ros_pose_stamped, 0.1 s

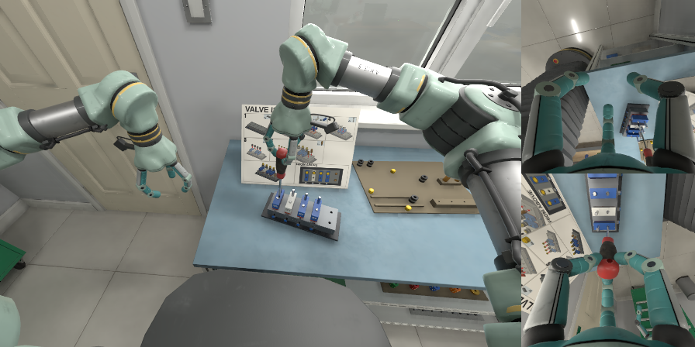R 517 -19 1038, 3 8 -100, -68 73 4, 21, tips 0 -18 145, 16 9 146, -17 8 145. L 440 274 980, 1 0 -100, 95 32 0, 63, tips 0 39 147, 34 -20 147, -34 -20 146. Base. Head 5 46. Camera 107 8 1388, 69 6 -72, 8 -100 0
right_pose: {position: {x: 0.5175, y: -0.0191, z: 1.0377}, orientation: {x: -0.367, y: 0.929, z: 0.032, w: 0.029}}
right_gripper: {position: 0.0210}
right_thumb: {thumb_x: 0.0000, thumb_y: -0.0181, thumb_z: 0.1453}
right_index: {index_x: 0.0163, index_y: 0.0092, index_z: 0.1456}
right_middle: {middle_x: -0.0167, middle_y: 0.0083, middle_z: 0.1453}
left_pose: {position: {x: 0.4396, y: 0.2742, z: 0.9798}, orientation: {x: 0.582, y: 0.813, z: 0.001, w: 0.002}}
left_gripper: {position: 0.0628}
left_thumb: {thumb_x: 0.0000, thumb_y: 0.0392, thumb_z: 0.1466}
left_index: {index_x: 0.0341, index_y: -0.0199, index_z: 0.1469}
left_middle: {middle_x: -0.0343, middle_y: -0.0197, middle_z: 0.1462}
base: {forward: 0.0000, left: 0.0000, turn_left: 0.000}
head: {pan: 0.082, tilt: 0.798}

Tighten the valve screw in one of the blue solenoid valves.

right_pose: {position: {x: 0.5185, y: -0.0198, z: 1.0384}, orientation: {x: -0.632, y: 0.774, z: 0.039, w: 0.016}}
right_gripper: {position: 0.0060}
right_thumb: {thumb_x: 0.0000, thumb_y: -0.0021, thumb_z: 0.1373}
right_index: {index_x: -0.0017, index_y: -0.0027, index_z: 0.1346}
right_middle: {middle_x: 0.0023, middle_y: -0.0016, middle_z: 0.1333}
left_pose: {position: {x: 0.4394, y: 0.2743, z: 0.9797}, orientation: {x: 0.582, y: 0.813, z: 0.001, w: 0.002}}
left_index: {index_x: 0.0340, index_y: -0.0199, index_z: 0.1469}
left_middle: {middle_x: -0.0341, middle_y: -0.0195, middle_z: 0.1461}
base: {forward: 0.0000, left: -0.0001, turn_left: 0.000}
